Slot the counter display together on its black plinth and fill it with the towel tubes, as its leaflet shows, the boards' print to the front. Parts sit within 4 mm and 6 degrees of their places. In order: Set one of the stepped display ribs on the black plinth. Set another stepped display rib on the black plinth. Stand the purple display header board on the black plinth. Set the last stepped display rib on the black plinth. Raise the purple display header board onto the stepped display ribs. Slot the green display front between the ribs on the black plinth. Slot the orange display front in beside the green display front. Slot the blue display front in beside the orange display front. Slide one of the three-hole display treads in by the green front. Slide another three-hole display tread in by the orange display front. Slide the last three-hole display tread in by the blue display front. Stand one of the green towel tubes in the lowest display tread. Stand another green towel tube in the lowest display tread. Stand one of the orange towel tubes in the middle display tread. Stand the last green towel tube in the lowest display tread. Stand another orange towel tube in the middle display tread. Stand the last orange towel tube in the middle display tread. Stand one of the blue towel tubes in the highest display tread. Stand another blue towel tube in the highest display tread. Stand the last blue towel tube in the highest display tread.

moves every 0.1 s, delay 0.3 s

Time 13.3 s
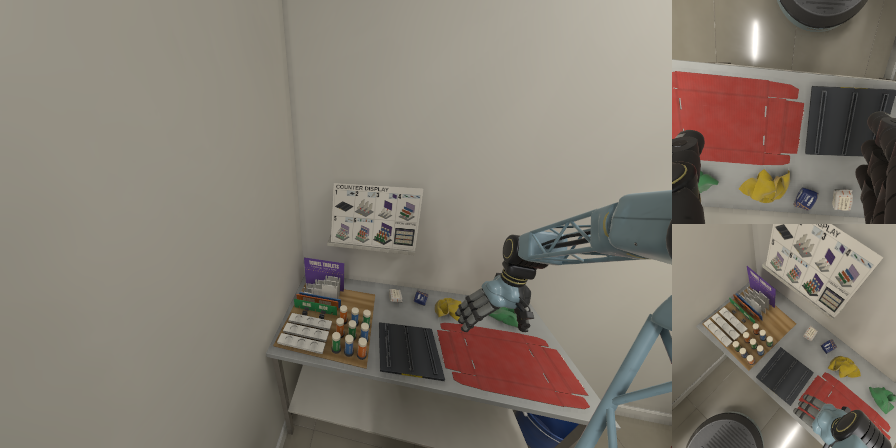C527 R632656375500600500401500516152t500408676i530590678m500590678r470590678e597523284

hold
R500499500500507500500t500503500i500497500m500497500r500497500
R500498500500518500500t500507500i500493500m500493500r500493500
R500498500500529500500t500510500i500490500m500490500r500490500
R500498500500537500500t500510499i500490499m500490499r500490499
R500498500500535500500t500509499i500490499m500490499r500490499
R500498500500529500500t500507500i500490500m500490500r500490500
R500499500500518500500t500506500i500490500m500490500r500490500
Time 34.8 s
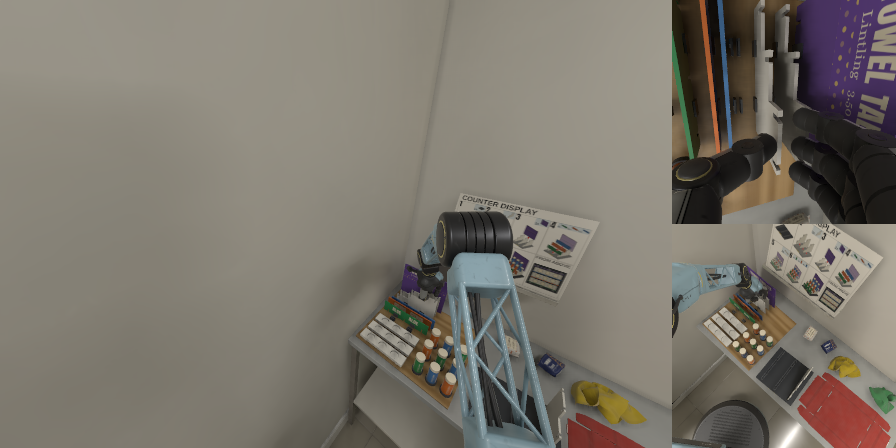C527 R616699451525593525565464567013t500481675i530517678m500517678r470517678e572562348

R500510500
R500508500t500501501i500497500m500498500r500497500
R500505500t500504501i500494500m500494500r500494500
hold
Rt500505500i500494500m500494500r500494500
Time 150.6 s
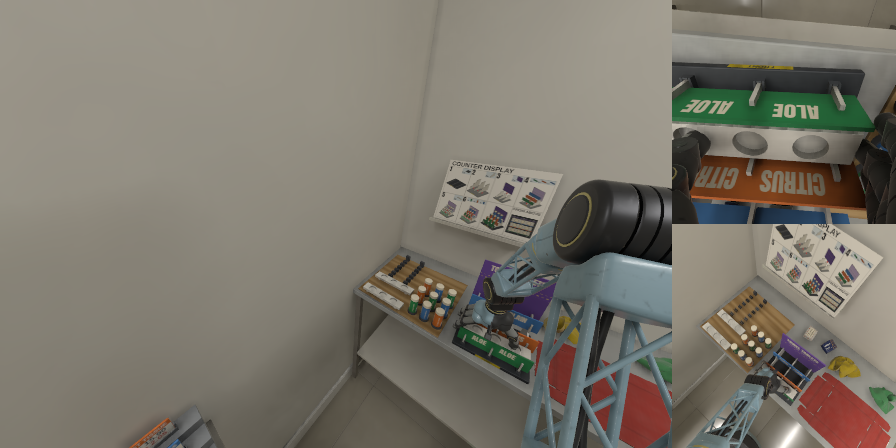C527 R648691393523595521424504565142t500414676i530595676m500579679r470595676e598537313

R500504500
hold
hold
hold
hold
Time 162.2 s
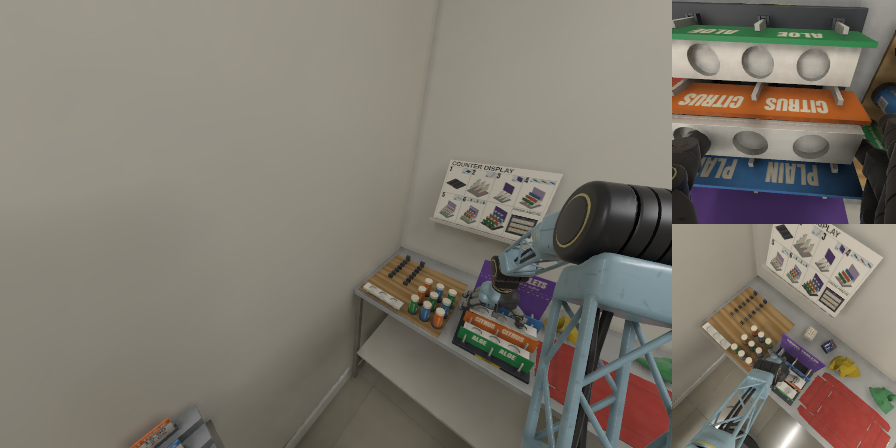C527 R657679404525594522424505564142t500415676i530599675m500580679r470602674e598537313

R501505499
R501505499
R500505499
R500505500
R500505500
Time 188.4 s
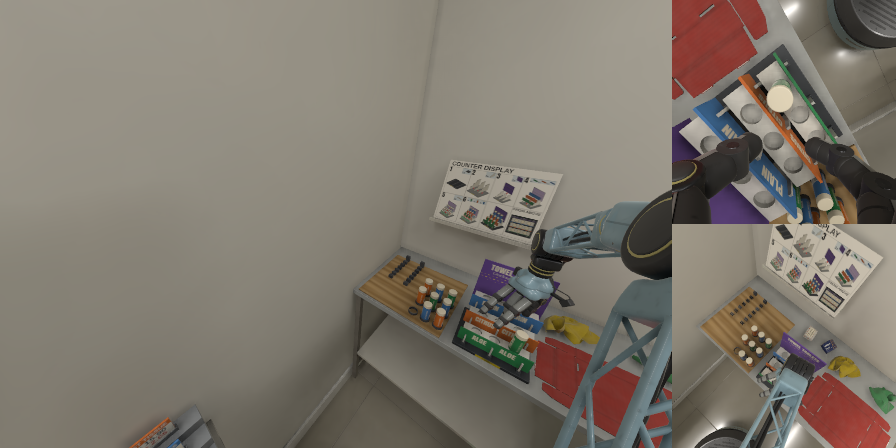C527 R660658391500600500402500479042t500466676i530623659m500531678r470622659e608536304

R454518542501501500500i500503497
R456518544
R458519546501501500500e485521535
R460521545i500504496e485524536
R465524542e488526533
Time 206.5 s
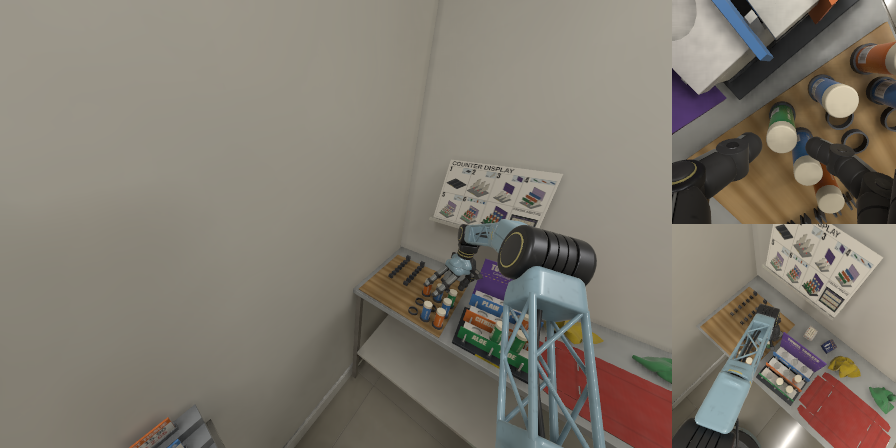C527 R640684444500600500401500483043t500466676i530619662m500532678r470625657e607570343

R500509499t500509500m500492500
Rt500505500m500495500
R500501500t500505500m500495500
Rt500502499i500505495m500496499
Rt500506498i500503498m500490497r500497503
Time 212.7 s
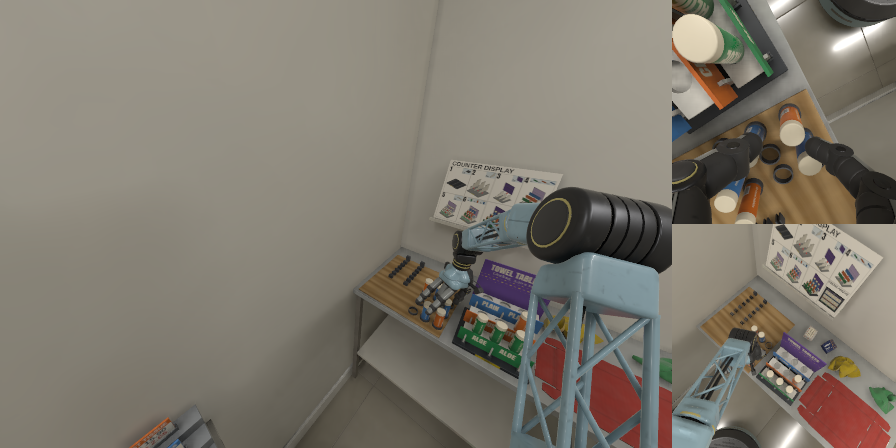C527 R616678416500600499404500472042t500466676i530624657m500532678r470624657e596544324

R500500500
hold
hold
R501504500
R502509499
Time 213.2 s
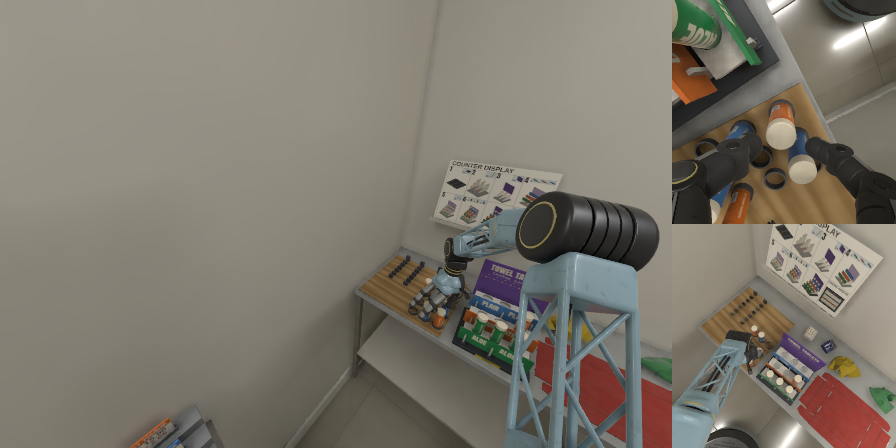C527 R614683417500600500404500472042t500466676i530624657m500532678r470625657e597545325

R502512499
R501511499t500503500m500497500
R500509500t500506500m500494500
R500508500
R500505500t500506500m500494500
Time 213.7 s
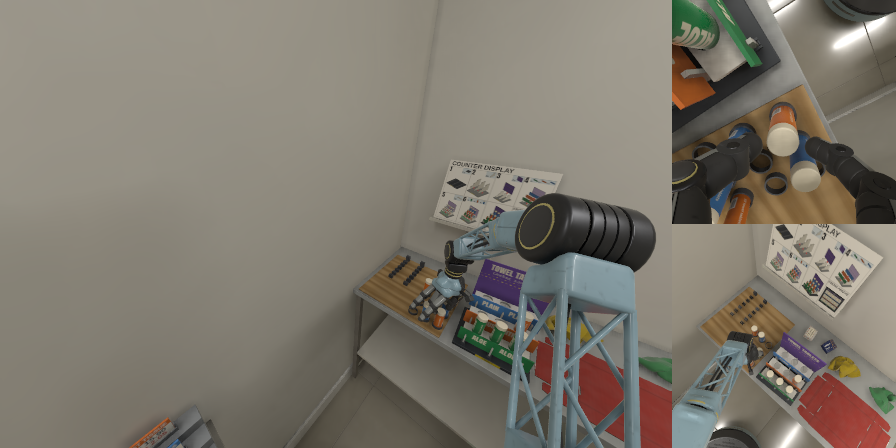C527 R615687416500600500404500472042t500466676i530624657m500532678r470625657e598547327

Rt500506500m500494500
Rt500503499i500499501m500495498r500499501
Rt500506497i500495505m500490496r500495505
R500499500t500509496i500493506m500484494r500493506
R500491500t500510497i500492506r500493506
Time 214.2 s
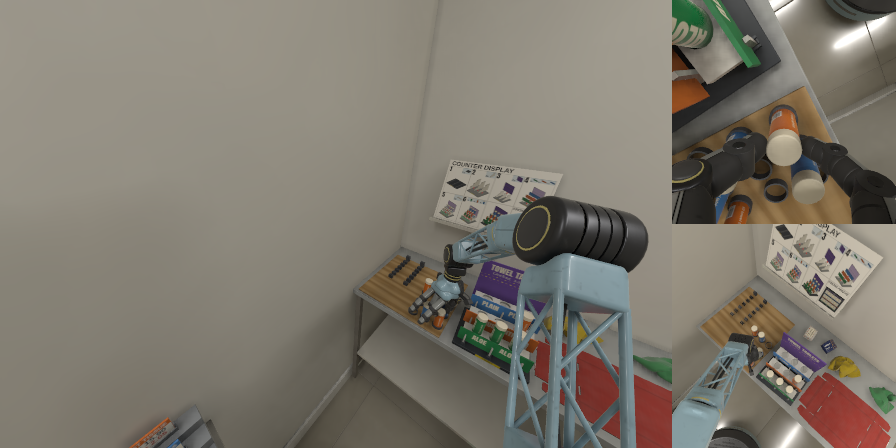C527 R615689416500600500404500472030t500472677i530624657m500526679r470625657e598548328

R501480500t500510497i500492506r500492506
R505467502i500492506r500492506
R510457505500499500500i500492505r500492506e494487487
R519451507500498500500i500492505r500492505e498489487
R527449507500498500500i500492505r500492505
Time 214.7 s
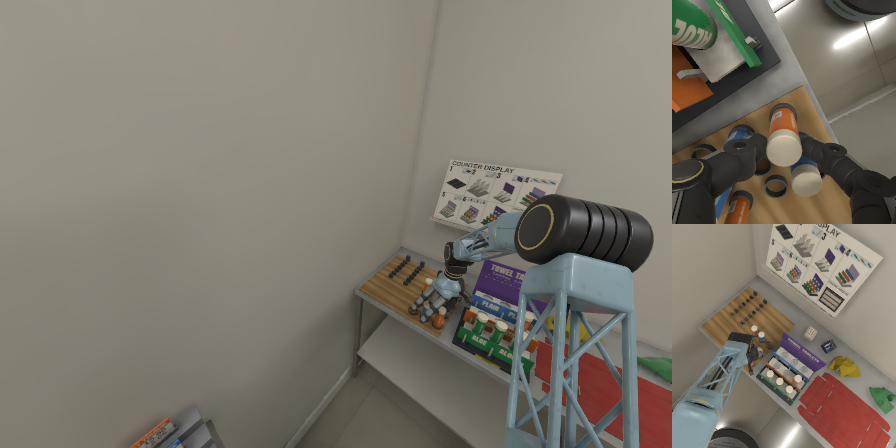C527 R615683416500600500404500472029t500473676i530614665m500525678r470615665e597545324

R535453499500498500500i500492505r500493504
R540459490500498500500i500492504r500493504
R545471483
R550484479500499500500
R552499474i500496501r500497501
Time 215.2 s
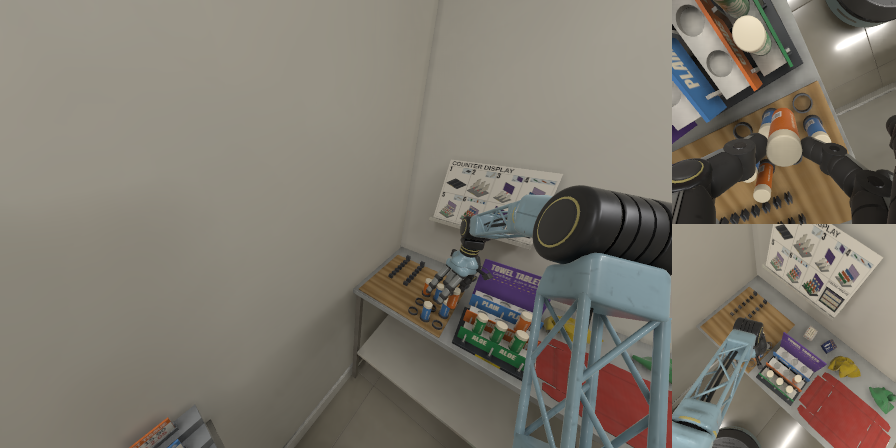C527 R629658418500600500405500469029t500473676i530602673m500525678r470604672e599539316

R551509471499499500500
R544515473499499500500
R536516478500499500500r500497501
R522515485
R510513492
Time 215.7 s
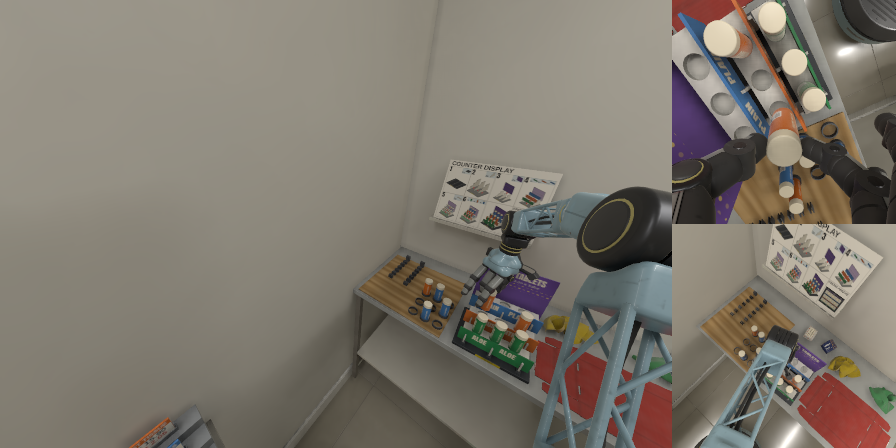C527 R656654404499600500406499467029t500473676i530594676m500525678r470598675e610540309

R502508498
R500502499
hold
hold
R499502501499500500500
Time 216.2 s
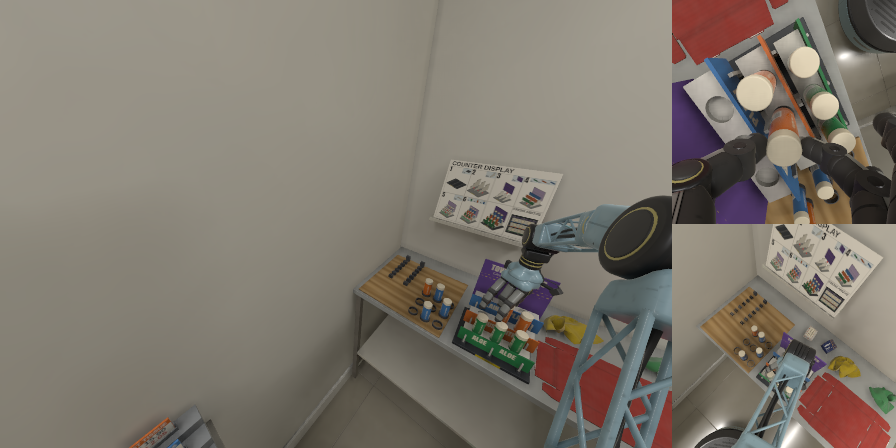C527 R664661399499600500406499466029t500473676i530594676m500525678r470595676e613541308

R499503501
R499505501499500500500
R500505500
R500504500
R500503500
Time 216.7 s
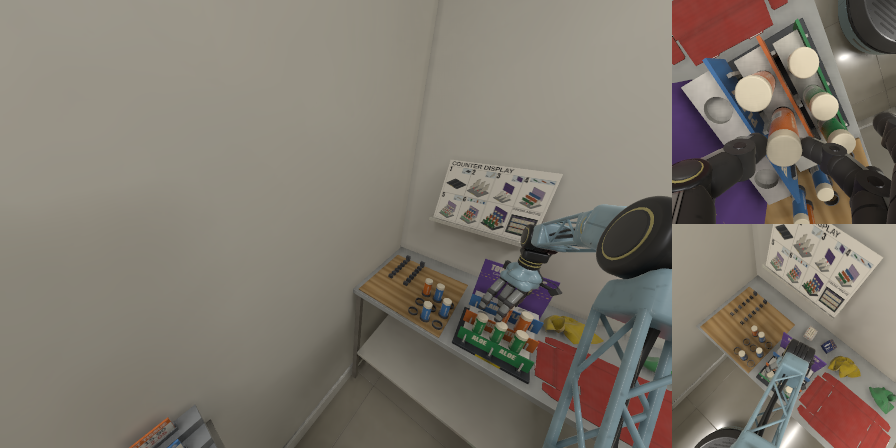C527 R664662399499600499406499466029t500473676i530594676m500525678r470595676e614542309

hold
hold
hold
R500502500t500505499m500492498
R500505500t500499500m500499500
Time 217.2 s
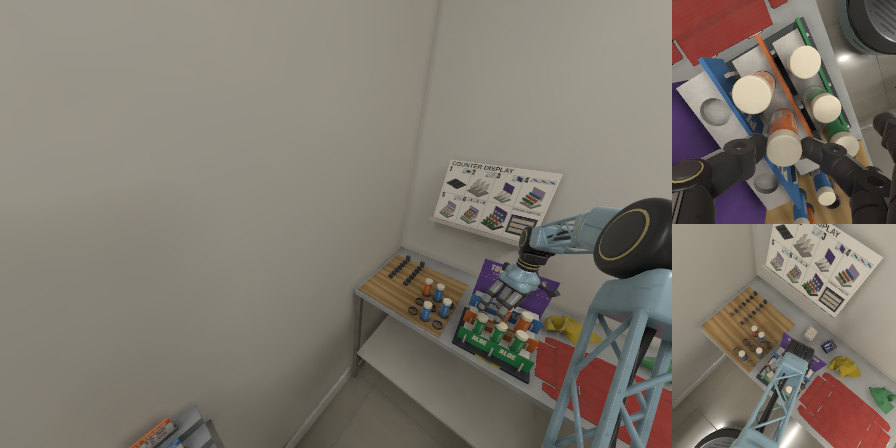C527 R664663399499600499406499466029t500473676i530594676m500525678r470595676e614542310

R500504500500500501500m500501500
hold
Rt500499500m500501500
Ri500502499m500501500r500502499
Rt500497500i500504498m500503500r500504498
R500498499t500499500m500501500
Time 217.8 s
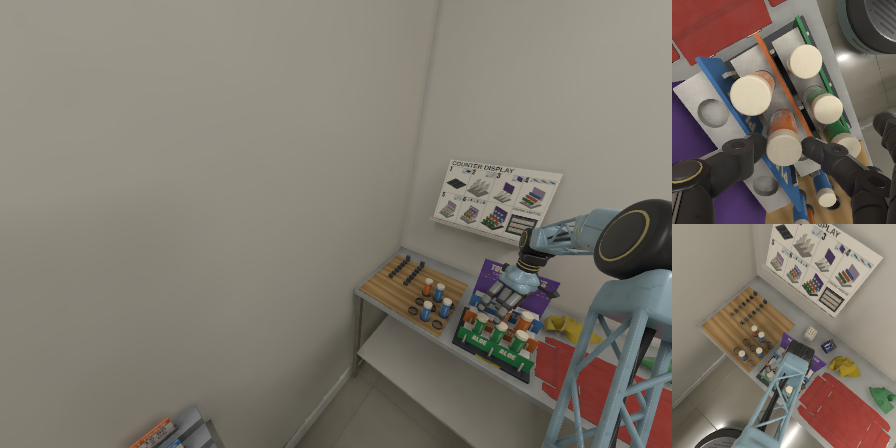C527 R664665399499600499406498466032t500471676i530594676m500527678r470595676e615543310

R500490499t500496500i500510495m500504500r500510495
R499480500i500514492r500515491
R497470503t500497500i500519488r500516490
R493467506500501499500i500516490r500515490
R487478510i500512492r500511492
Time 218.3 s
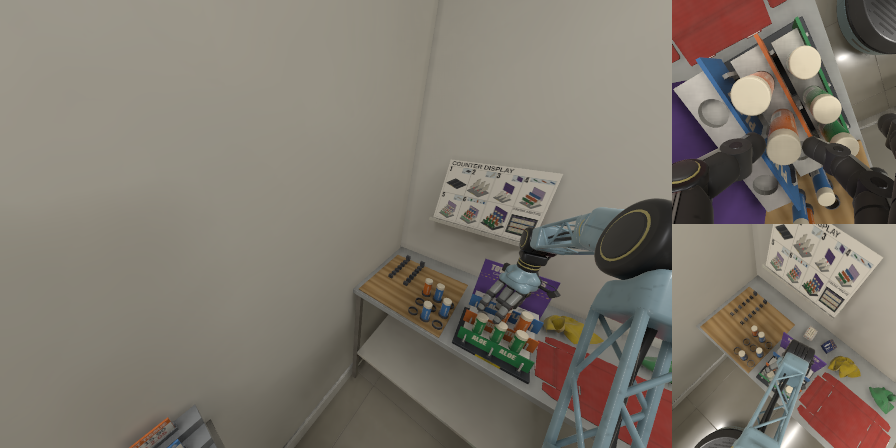C527 R664662399499600499406498466039t500468676i530602672m500530678r470603672e614542309

R480494514500502500500i500507495r500508494
R471509521501502500500i500504497
R462519527501502499500i500502498
R455522532500502499500r500501499
R454521536500502500500i500502498r500501499
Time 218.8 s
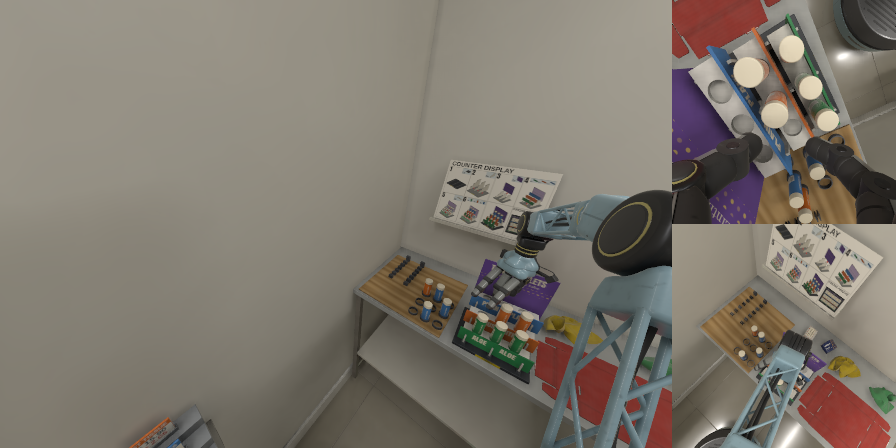C527 R657652404499600499405499468042t500466676i530623658m500532678r470623659e608540310

R457519540
R461518544i500504496
R469520549
R476523553
R482525555501501500500i500504496
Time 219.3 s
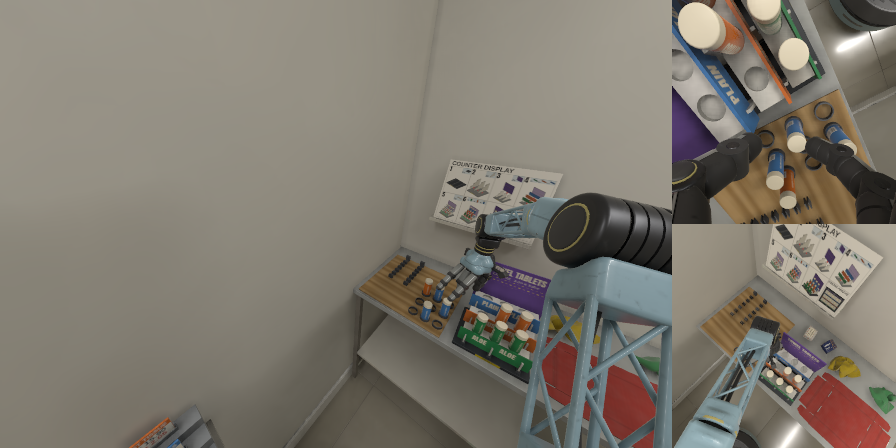C527 R634663424500600499404500471042t500466676i530622659m500532678r470624657e602548326

R485525555i500503497
R488523550
R491521542
R495518527
R498514514
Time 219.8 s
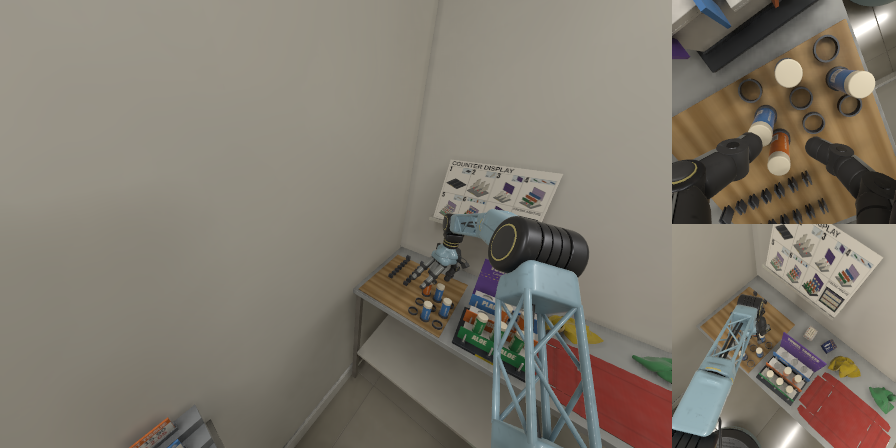C527 R622675452500600499404499472042t500466676i530622660m500532678r470625657e599572348

R500506505i500503497
R500501501
hold
Ri500503497
R500500500
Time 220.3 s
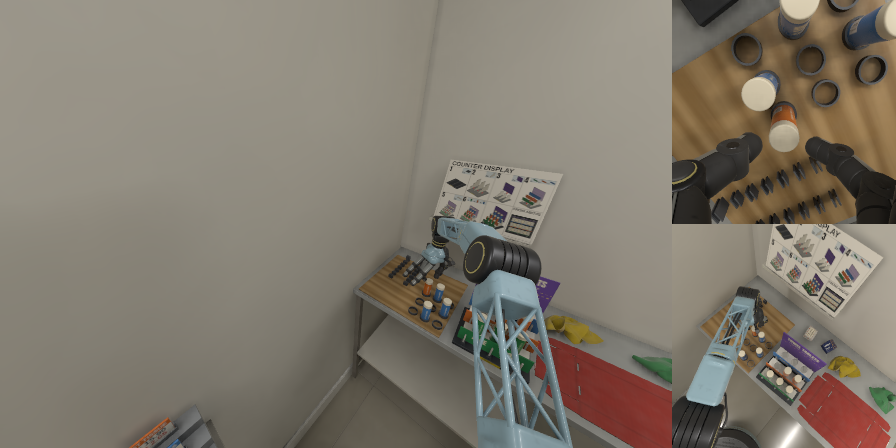C527 R620683463500600499404500472042t500466676i530621661m500532678r470625657e598582354

R500505500
R499509500i500503497
R499511500
R499510500t500502500i500506495m500497500
R500510499t500506500m500494500
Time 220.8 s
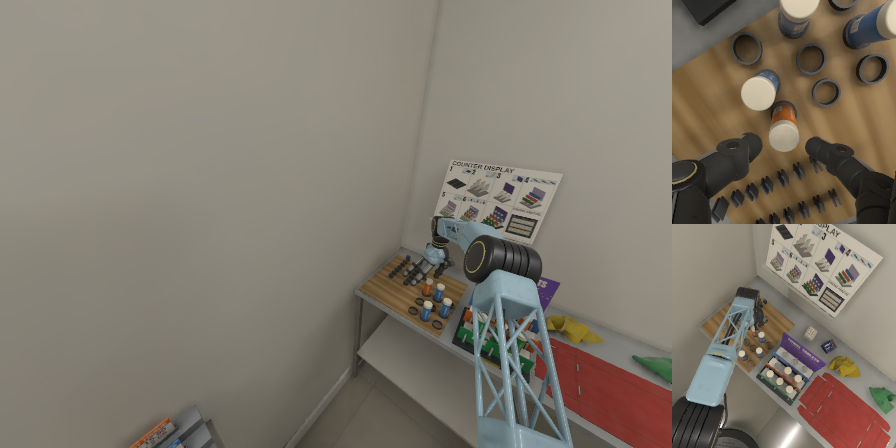C527 R620684463500600500404500472042t500466676i530619662m500532678r470625657e598582354

R500509500
R500506500t500505500m500494500
Rt500505500m500494500
Rt500502499m500496498
Rt500505498i500498502m500491497r500496504
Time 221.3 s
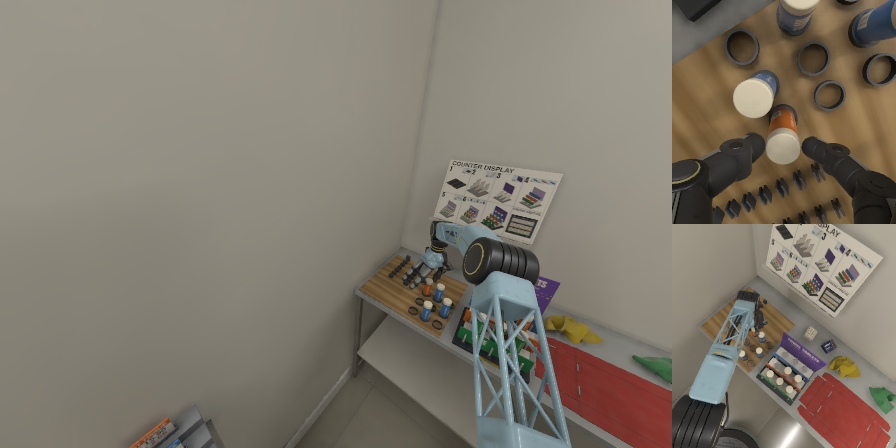C527 R620689463500600500404500472033t500471676i530624658m500527678r470625657e598584355

R500498500t500509497i500493506m500486495r500493506
R500489499t500510497i500490508m500485495r500493506
R499479498t500510497i500491507m500485495r500492506
R494468489500499500500i500492506r500492506e493473488
R489461479500498500500i500492505r500492506e494460479
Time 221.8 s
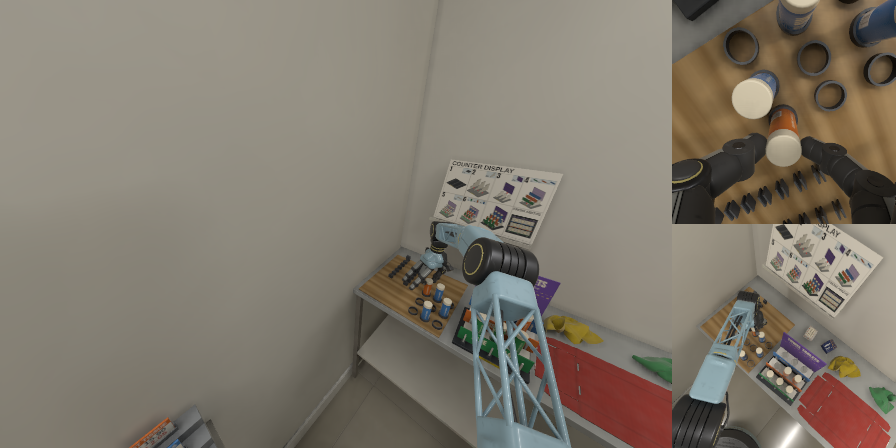C527 R620688463500600500404500472029t500472676i530618663m500525678r470619662e598583355

R492456467500498500500i500492505r500492505e505453468
R500458458499498501500i500493505r500492505e510452461
R512462451i500492504
R521466448499499501500i500496502r500494503
R531473446
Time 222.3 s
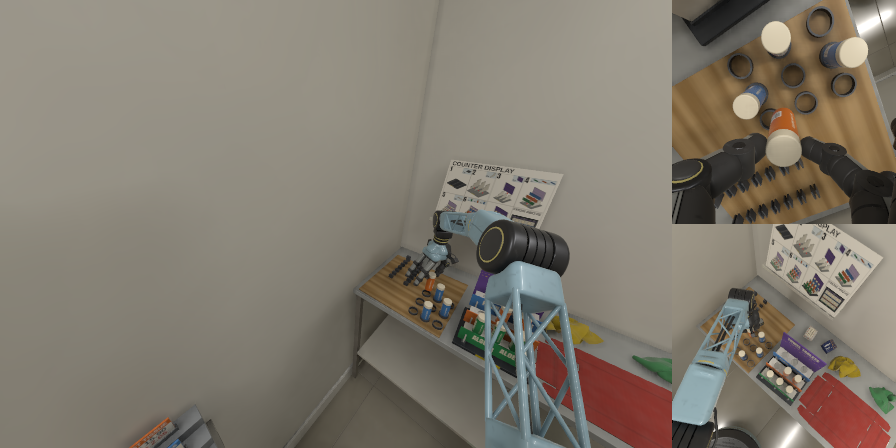C527 R617668449500600500405500469029t500473676i530606671m500525678r470606671e598562341

R539480446499499500500i500497501r500495502
R544489449r500495502
R547496454499499501500i500496502r500495502
R547505464499499501500i500496502
R545511475499499500500
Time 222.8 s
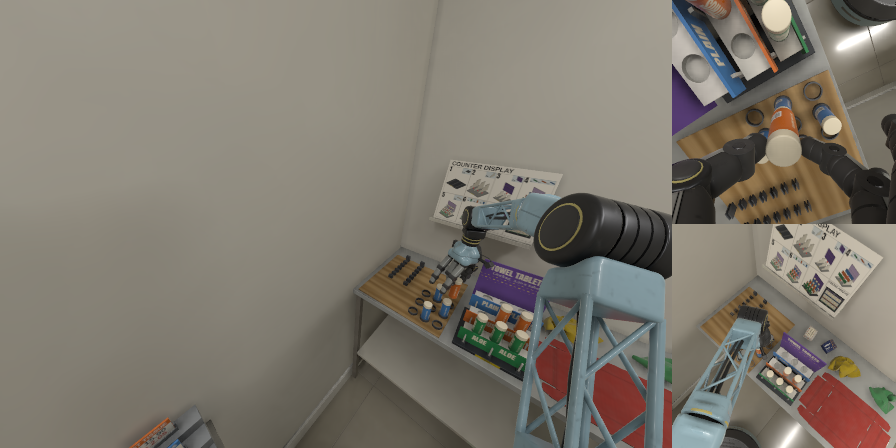C527 R634655421500600501406500467029t500473676i530599675m500525678r470598675e604543318

R531514486
R516513494
R505508498
hold
hold
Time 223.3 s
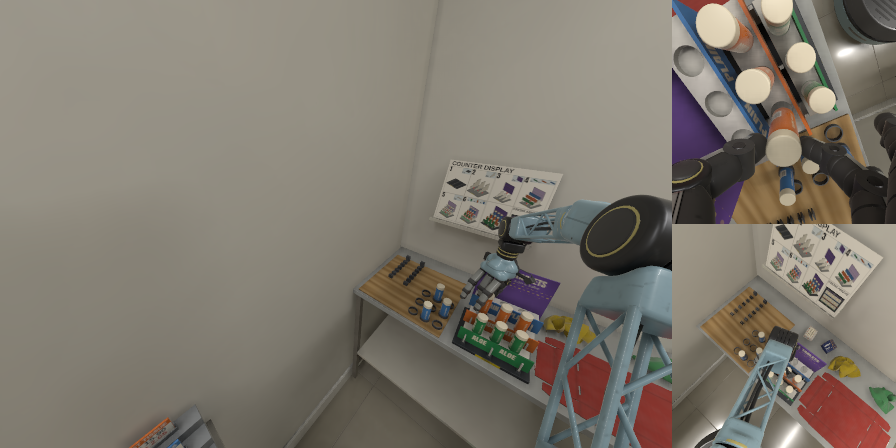C527 R652660409499600500406499466029t500473676i530595676m500525678r470595676e612543312

hold
R499501499
R499502499
R499504500
R500505500
R500505500
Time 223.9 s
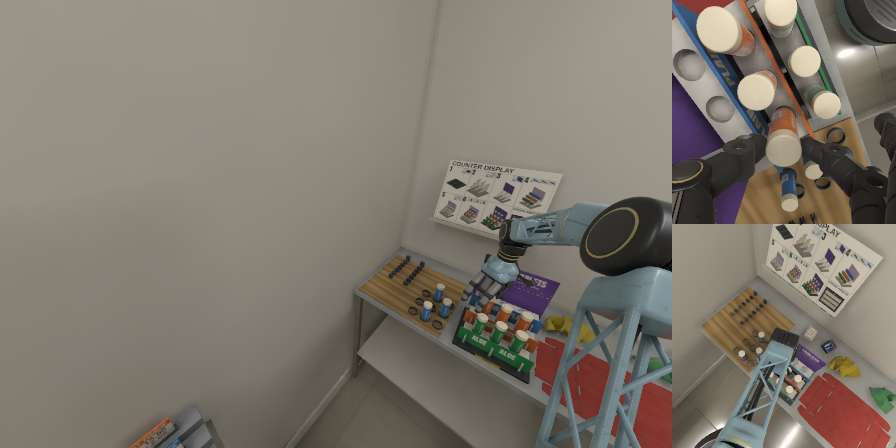C527 R652661408499600499406499466029t500473676i530595676m500525678r470595676e612543312

R500503500
hold
hold
hold
R500502500t500505499m500492498
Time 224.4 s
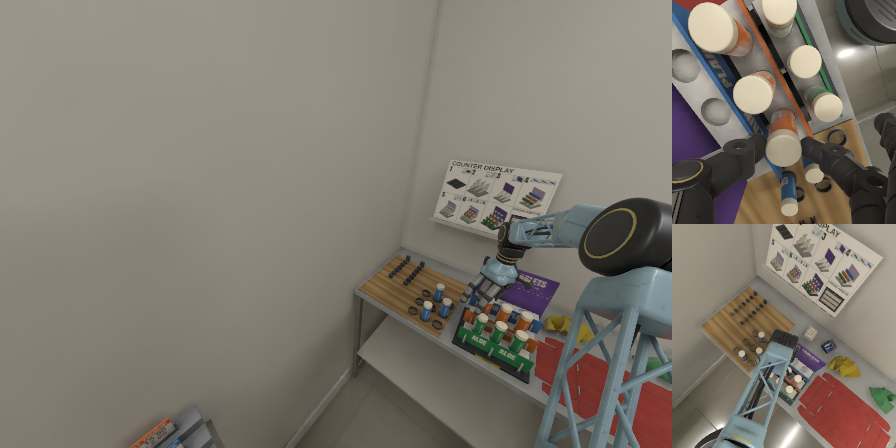C527 R652664409499600499406499466029t500473676i530595676m500525678r470595676e613544313

R500504500t500499500m500499500
R500504499m500501500
hold
Rt500499500m500501500
hold
Rt500497500m500502500
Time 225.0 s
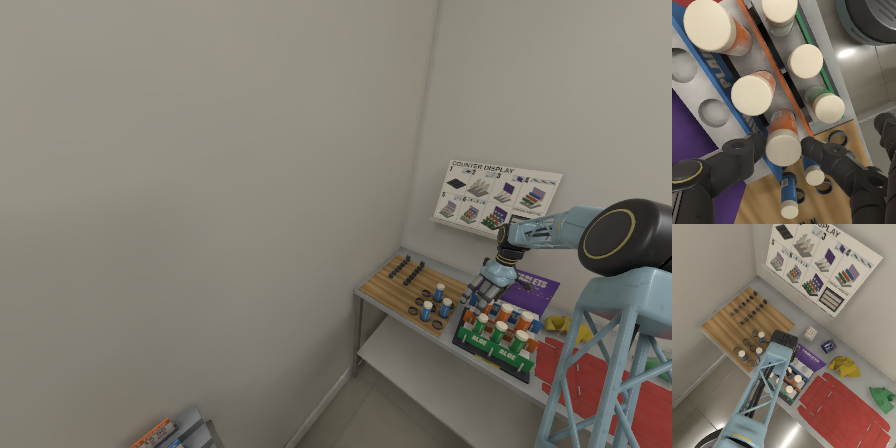C527 R652665408499600499406499466032t500471676i530595676m500526678r470595676e613544313

R500498500t500499500m500501500
R500490500t500496500i500504498m500505500r500504498
R499481501i500516491r500515492
R497474503501504500500i500519489r500520488
R494474506502508501500i500518488r500519488
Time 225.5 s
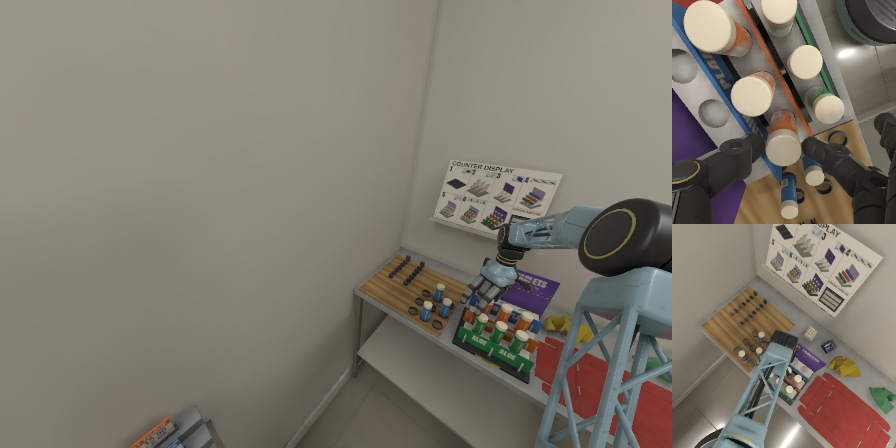C527 R652663408499600499406499466037t500469676i530596676m500529678r470596676e612544313

R487482510504514501500i500514489r500515490
R479493515506520500500i500510492r500509493
R465506518507526500500i500507495r500505496
R455516518508529500500r500503497
R452522514508528499500
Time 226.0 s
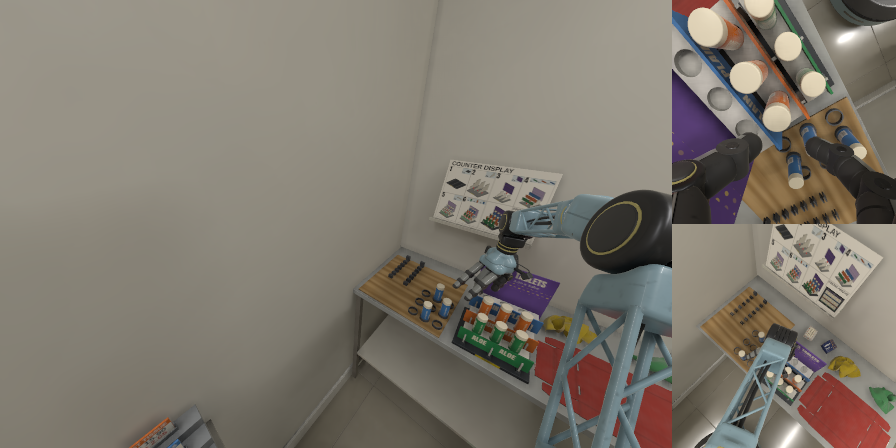C527 R647653413499600506401500486043t500466676i530621660m500532679r470622659e607539311

R452525511508527498500
R455526510507523497500
R458526509506519497500
R460526509505516498500
R461529508503511499500
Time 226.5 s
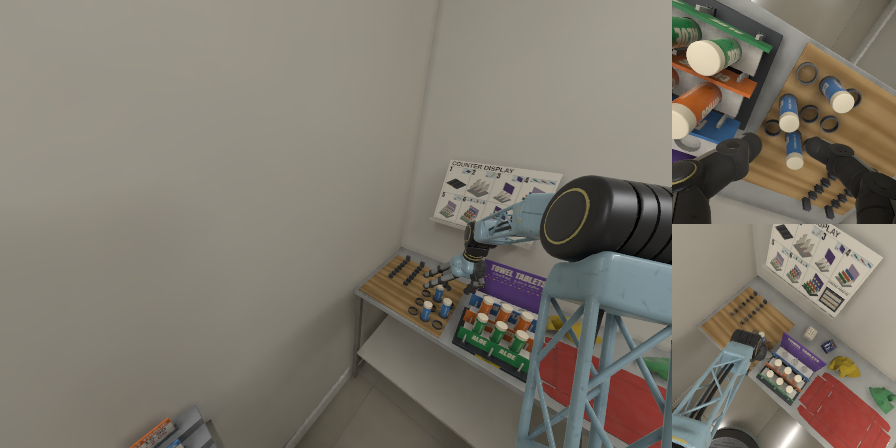C527 R622665421508598518407501537043t500466676i530624657m500532679r470622659e590535315

R465531507502507499500
R478528504
R491519502
R499510500
hold
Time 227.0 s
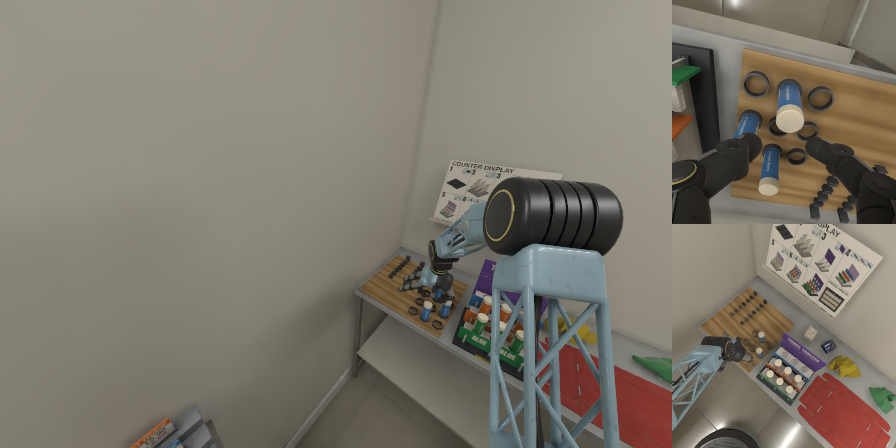C527 R604680425514597521416500554043t500466676i530624657m500532679r470622659e577538324

hold
hold
R501504500
R501508500
R501511500
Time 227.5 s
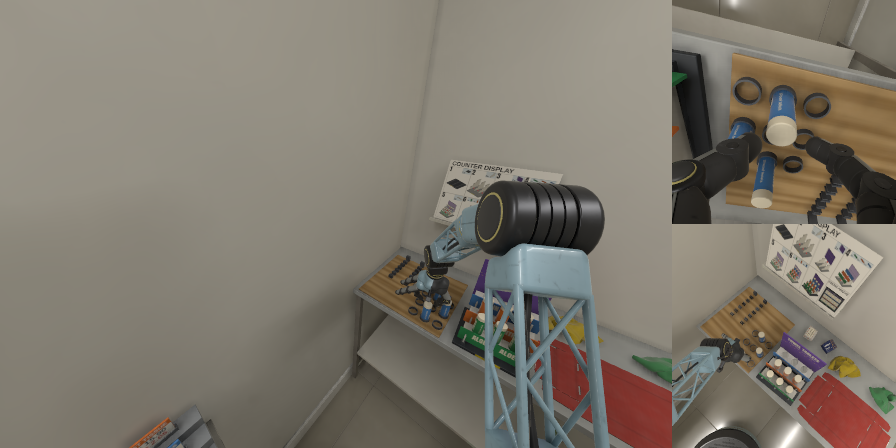C527 R604683425514597522416500554043t500466676i530624657m500532679r470622659e576539326

R501511500t500502500m500497500r500503497
R500510500t500506500m500494500
R500508500t500509500
R500505500t500505500m500494500r500503497
Rt500505500m500494500
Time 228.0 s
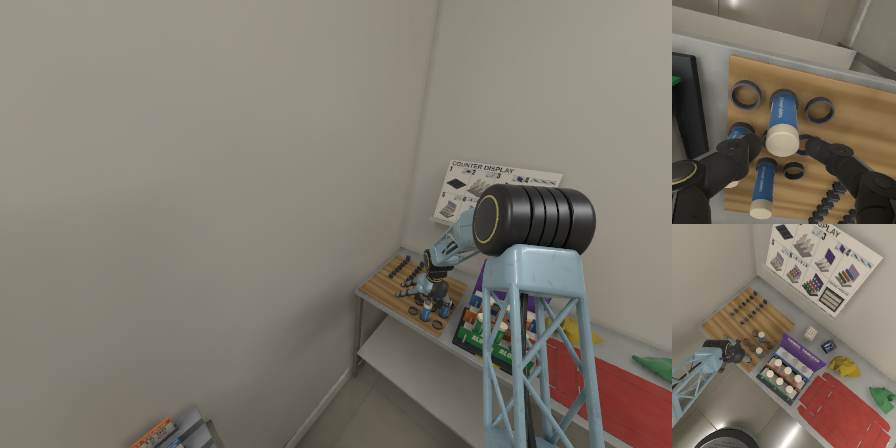C527 R604688426514597522415500553038t500468676i530624657m500530679r470622660e577542328

Rt500502499m500495498r500503497
Rt500506498i500497503m500491497r500501499
R500498500t500510497i500493506m500486495r500497503
R500489500t500510497i500493506m500485495r500493505
R502477500t500510497i500492506r500492506
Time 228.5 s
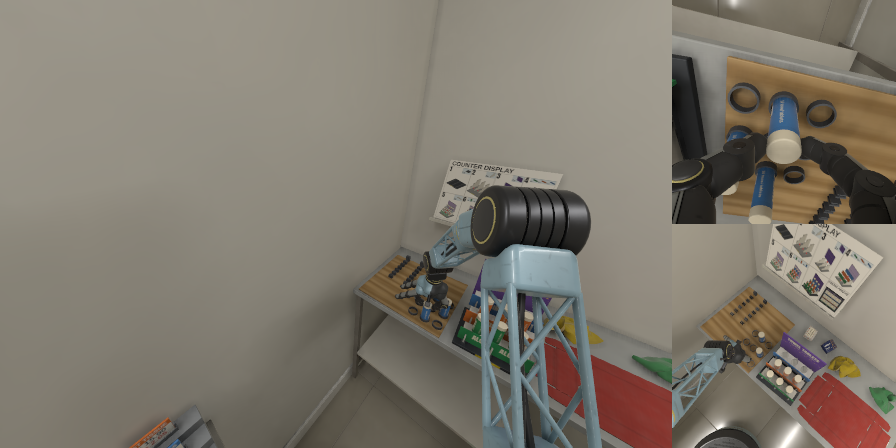C527 R604689426514597522415500553030t500472676i530624658m500525678r470620661e577542329

R511463498t500510497i500492506m500484495r500492506
R522453497i500492506r500492505
R533448496i500492505r500494504
R540448496500499500500i500493504m500485495
R545450495i500495503r500496502
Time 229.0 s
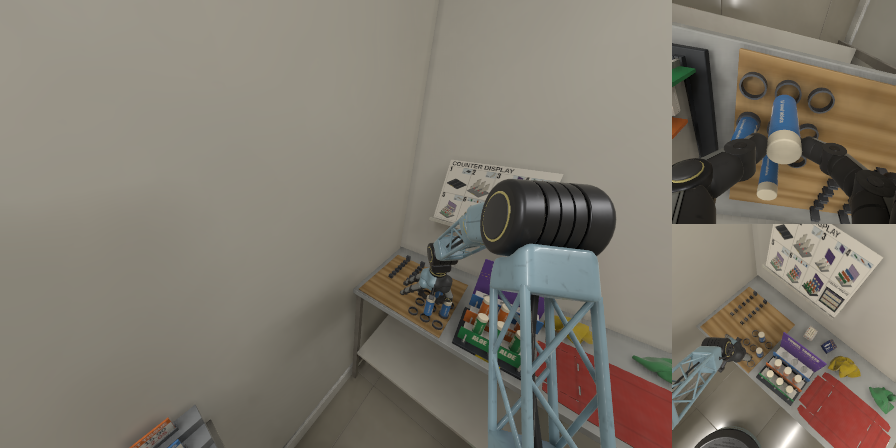C527 R609674425514597522416500553028t500473676i530612667m500525678r470609669e579536321

R548451495500499501500i500494503r500497502e514492481
R550453494500499500500i500494503r500497502
R551456493500499500500r500497501
R553462487500498500500i500495502r500499500
R555471481i500495502r500499500
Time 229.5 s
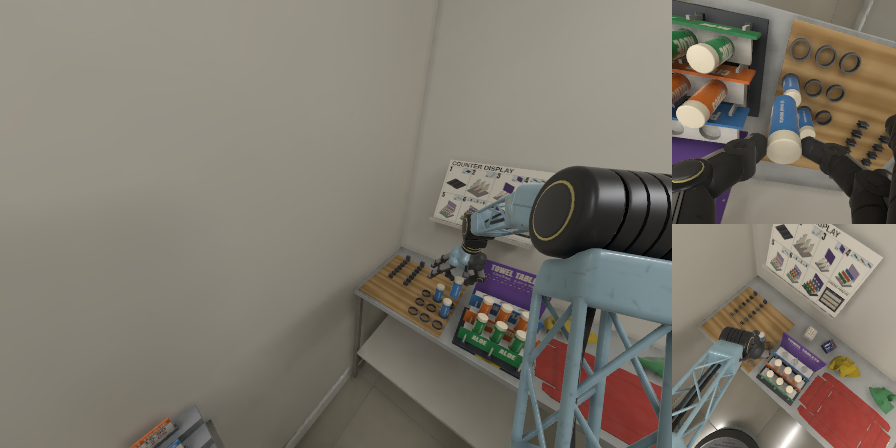C527 R633647422513597522414500552028t500473676i530601673m500525678r470604673e587531309

R552488479500499499500i500495502r500496502
R548506482500499499500
R544525487500498500500
R540535491
R526535495
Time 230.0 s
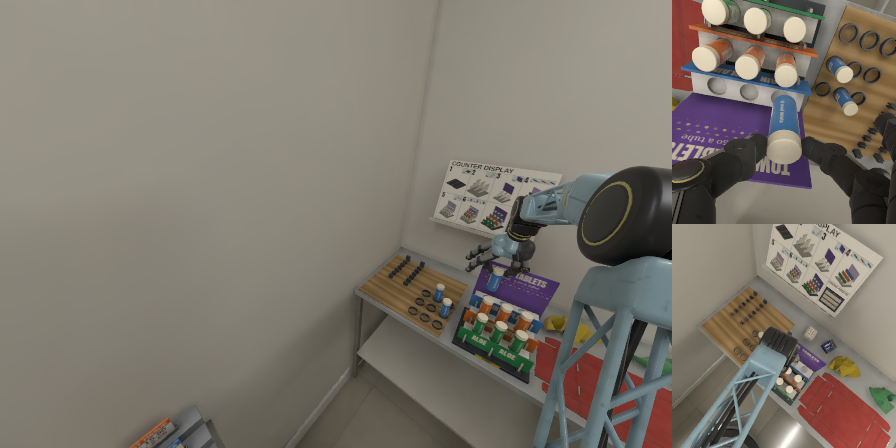C527 R661636413513597523413500549028t500473676i530595676m500525678r470599675e597531303

R511526498
R502512500
hold
R500500499
hold
